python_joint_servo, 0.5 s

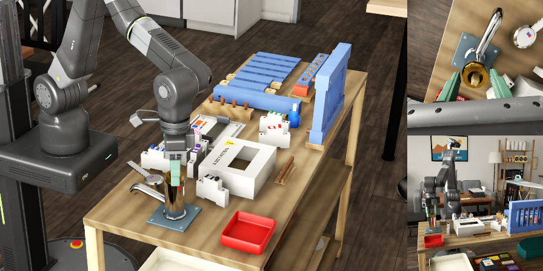R joints 19 37 74 0 69 131, 546 -238 971, 0 0 -100, -49 87 1, 51. Torso joints 416. Base. Camera 1131 -1415 1773, -35 81 -47, 91 41 2
arm.servo_j([0.336, 0.645, 1.289, 0.002, 1.211, 2.287])
arm.gripper.move(0.051)
torso.move(0.416)
base.move(0.000, 0.000, 0.000)

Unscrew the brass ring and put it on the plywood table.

arm.servo_j([0.338, 0.644, 1.291, 0.006, 1.207, 2.180])
arm.gripper.move(0.001)
